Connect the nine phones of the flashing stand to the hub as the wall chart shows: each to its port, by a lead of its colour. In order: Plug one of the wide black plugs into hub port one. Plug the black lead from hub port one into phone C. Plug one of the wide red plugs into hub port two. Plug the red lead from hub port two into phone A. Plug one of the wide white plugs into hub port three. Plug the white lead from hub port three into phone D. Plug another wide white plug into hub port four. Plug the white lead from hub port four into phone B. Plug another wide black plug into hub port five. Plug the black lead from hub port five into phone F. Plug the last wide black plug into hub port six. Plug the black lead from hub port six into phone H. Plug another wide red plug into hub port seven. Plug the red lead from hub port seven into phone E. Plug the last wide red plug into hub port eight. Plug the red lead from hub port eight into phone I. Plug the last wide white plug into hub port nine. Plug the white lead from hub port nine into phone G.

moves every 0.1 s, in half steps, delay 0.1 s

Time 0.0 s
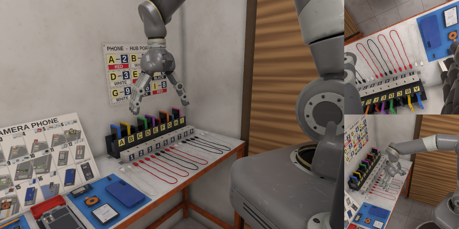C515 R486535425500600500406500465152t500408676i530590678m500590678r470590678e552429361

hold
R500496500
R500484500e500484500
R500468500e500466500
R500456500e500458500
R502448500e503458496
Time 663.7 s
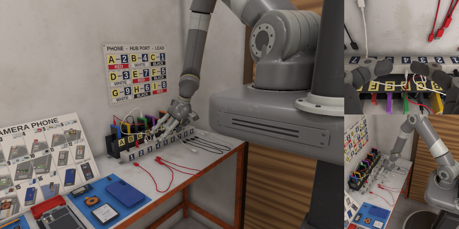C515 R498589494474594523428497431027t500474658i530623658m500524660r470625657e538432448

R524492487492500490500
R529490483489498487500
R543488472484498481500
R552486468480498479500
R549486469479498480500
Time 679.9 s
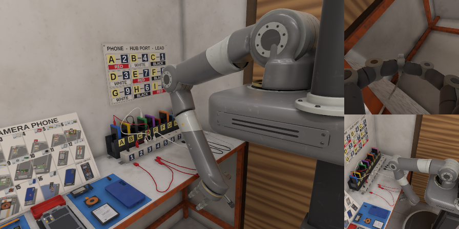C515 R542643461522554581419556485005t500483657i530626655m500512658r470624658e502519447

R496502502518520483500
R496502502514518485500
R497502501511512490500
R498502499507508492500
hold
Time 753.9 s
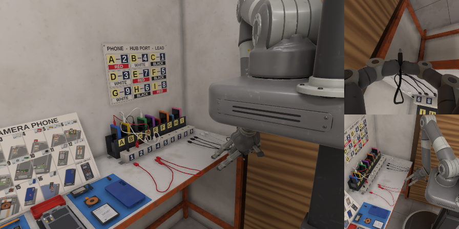C515 R571607467508585552404520482001t500485657i530626656m500509659r470623658e575456466

R449464523492518521500
R457452521489516519500
R469436516487512513500e496404449
R479422511484506507500e499394432
R491414507482502503500
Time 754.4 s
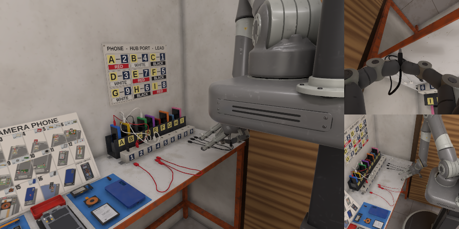C515 R559594473500590545400502497001t500485657i530626656m500509659r470623658e572435456

R497410505483500501500
R498408503482498499500
R498408503482498499500
R497410505482500499500
R499410506481500500500
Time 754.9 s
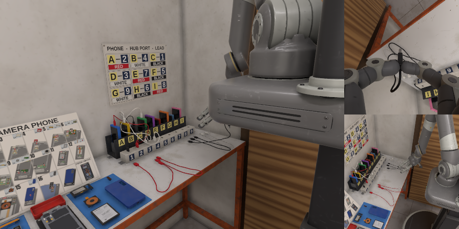C515 R557569473500595530400501497001t500485657i530626656m500509659r470623658e563407431

R496406507483500501500e459454410
R498402508485498498500e474462415
R498404508488498497500e487470425
R497410510489500498500
R494414510491500499500
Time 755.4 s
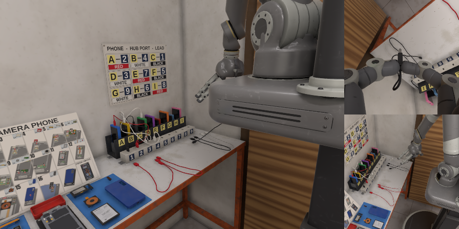C515 R556542474499599516400500495001t500485657i530626656m500509659r470623658e554394406

R494416510494498499500
R493420512497496498500
R489424514497496498500
R479440523497496498500
R469458533500494500500
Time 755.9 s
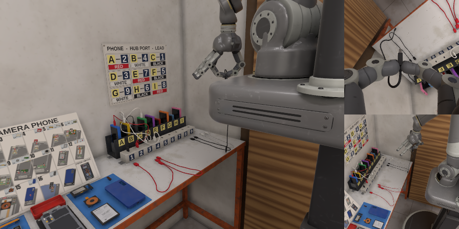C515 R553519477499599512400500493001t500485657i530626656m500509659r470623658e557390391

R456480541502490501500
R445496549504488500500
R439508555506488501500
R437514555508486502500
R438522549511486502500
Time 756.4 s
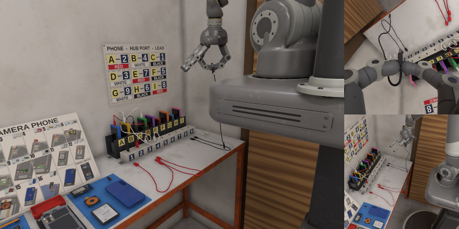C515 R540514488498599514401500484001t500485657i530626656m500509659r470623658e553391397

R438532545512488503500
R441548537516488505500
R445564530519488507500
R447578522521488508500
R449584518521490508500
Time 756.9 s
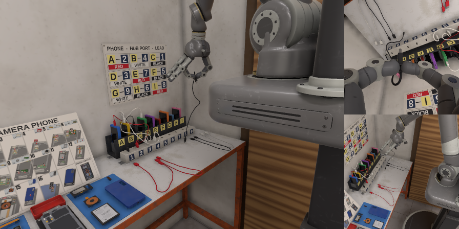C515 R523526500493597524404500472001t500485657i530626656m500509659r470623658e546396409

R449588516524490507500
R449590516525490508500
R450590517524492510500
R450588517526492511500
R452588518528490512500
